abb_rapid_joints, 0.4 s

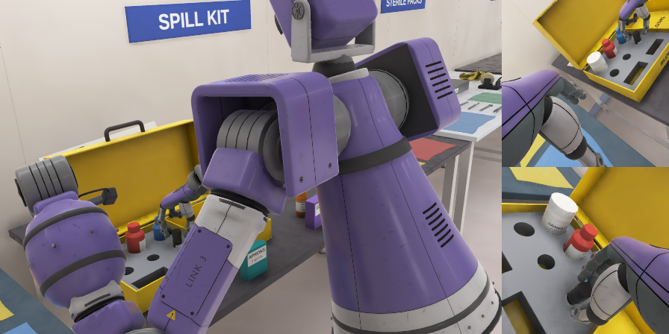R joints 83 29 -88 96 36 -54 53, 521 1 80, 3 2 -100, 88 47 3, 34, tips 15 22 124, 24 71 126, 6 71 125, -10 40 66. L joints 13 40 33 130 66 -97 -12, 356 340 213, 0 0 -100, -91 42 0, 96, tips 15 12 123, 23 -105 124, 6 -106 125, -10 -40 67. Torso joints 482. Base. Camera -368 647 649, 65 -68 -35, -73 -68 -4
T_ROB_R: MoveAbsJ [83.0,29.2,-88.5,96.3,35.7,-53.8,52.7], vmax, fine, tool0;
T_ROB_R: g_MoveTo 34.2;
T_ROB_R: Set_thumb [15.1,21.9,124.1];
T_ROB_R: Set_index [24.1,71.1,125.6];
T_ROB_R: Set_middle [5.9,71.0,125.3];
T_ROB_R: Set_ring [-9.9,40.4,65.9];
T_ROB_L: MoveAbsJ [12.7,40.5,32.5,130.3,65.7,-96.9,-11.9], vmax, fine, tool0;
T_ROB_L: g_MoveTo 96.0;
T_ROB_L: Set_thumb [15.0,12.1,123.0];
T_ROB_L: Set_index [23.2,-105.0,124.4];
T_ROB_L: Set_middle [5.9,-106.0,125.3];
T_ROB_L: Set_ring [-9.9,-39.9,67.2];
Set_torso [482.4];
Set_base [0.0,0.0,0.0];

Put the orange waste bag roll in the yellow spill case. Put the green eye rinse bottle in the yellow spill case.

T_ROB_R: MoveAbsJ [86.1,30.9,-86.5,101.0,39.3,-58.2,52.1], vmax, fine, tool0;
T_ROB_R: g_MoveTo 36.5;
T_ROB_R: Set_thumb [15.2,19.9,124.1];
T_ROB_R: Set_index [24.1,73.7,125.6];
T_ROB_R: Set_middle [5.9,73.5,125.3];
T_ROB_R: Set_ring [-10.0,40.4,66.0];
T_ROB_L: MoveAbsJ [13.0,40.1,29.7,131.0,65.4,-96.0,-12.6], vmax, fine, tool0;
T_ROB_L: g_MoveTo 65.6;
T_ROB_L: Set_thumb [15.2,-7.4,124.3];
T_ROB_L: Set_index [23.8,-83.4,125.4];
T_ROB_L: Set_middle [5.9,-87.0,125.3];
T_ROB_L: Set_ring [-9.8,-40.2,66.1];
